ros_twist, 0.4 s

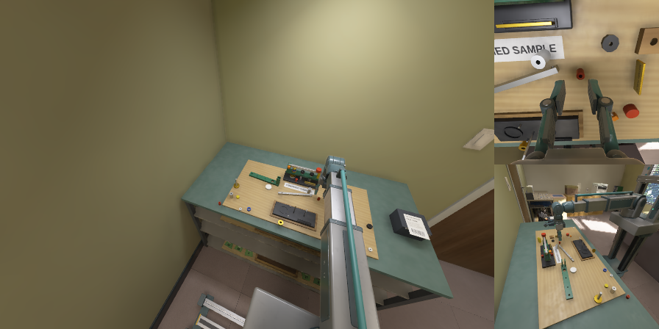R 724 24 77, 0 0 -100, 0 -100 0, 33. Base. Camera 32 201 844, 68 27 -69, 37 -93 0

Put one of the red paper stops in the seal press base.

twist: {linear: {x: 0.000, y: -0.006, z: -0.014}, angular: {x: 0.00, y: 0.00, z: 0.00}}
gripper: {position: 0.033}
cmd_vel: {linear: {x: 0.000, y: 0.000}, angular: {z: 0.000}}
